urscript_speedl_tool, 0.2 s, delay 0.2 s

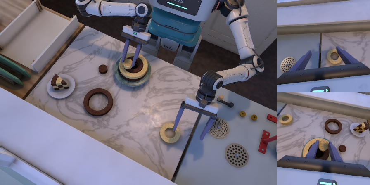R -13 906 590, -26 78 -57, -91 0 42, 44. L 258 902 235, -20 80 -56, -94 0 34, 111. Base. Camera 1914, 4 91 42, 100 -4 0

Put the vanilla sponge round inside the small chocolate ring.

speedl(in_tool([-0.032, -0.011, 0.004, 0.00, 0.00, 0.00]), a=5) # right
rq_move(169) # right
speedl(in_tool([0.000, 0.000, 0.000, 0.00, 0.00, 0.00]), a=5) # left
rq_move(34) # left
set_base([0.000, 0.000, 0.00])
